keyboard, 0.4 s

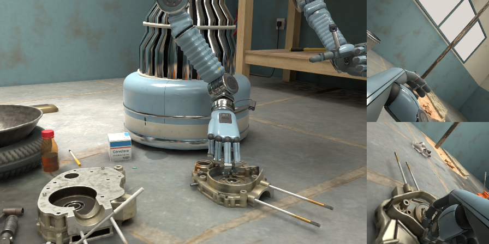R 122 374 912, -4 100 6, -2 6 -100, 0, tips 16 80 126, 25 96 127, 6 96 127, -9 62 67, -20 61 57. L 354 73 862, -92 10 -38, -37 15 92, 108, tips 16 -23 126, 25 -155 127, 7 -155 127, -11 -156 122, -28 -156 103. Camera 418, 0 26 97, 100 -1 0

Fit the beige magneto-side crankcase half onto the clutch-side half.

R> a4 r34 s7 k2 thumb 1 3 -1 index -1 -3 -1 middle 0 -3 -1 ring -1 0 -4 little -1 0 -5
